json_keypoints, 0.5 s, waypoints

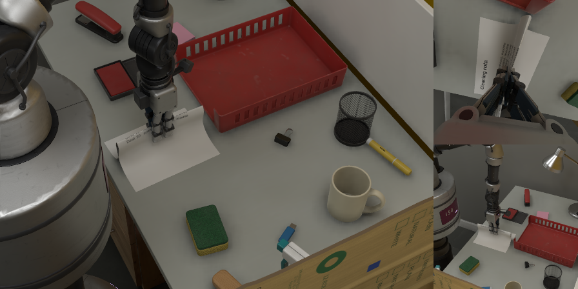R 346 131 60, 0 0 -100, 6 -100 0, 2. Camera -35 -841 1255, 30 57 -77, 89 -47 1
{"arm": {"points": [345.5, 130.9, 180.4, 345.0, 141.9, 60.4, 346.4, 120.1, 60.4]}}

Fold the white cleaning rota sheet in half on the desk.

{"arm": {"points": [345.6, 131.1, 253.4, 345.3, 141.0, 133.4, 346.4, 121.1, 133.4]}}
